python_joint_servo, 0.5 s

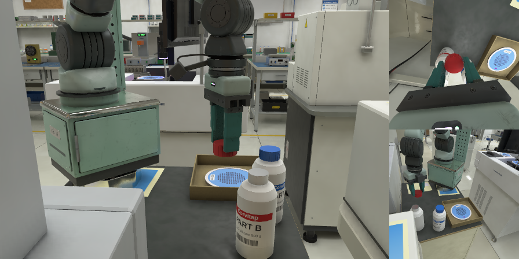R joints 1 30 13 114 -11 37 -50, 427 46 220, 0 0 -100, -94 35 0, 45. Camera 829 -372 410, -73 62 -28, 65 76 -1
arm.servo_j([0.011, 0.520, 0.233, 1.995, -0.190, 0.649, -0.867])
arm.gripper.move(0.045)

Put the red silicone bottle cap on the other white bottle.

arm.servo_j([0.036, 0.645, 0.387, 1.773, -0.329, 0.781, -1.424])
arm.gripper.move(0.035)
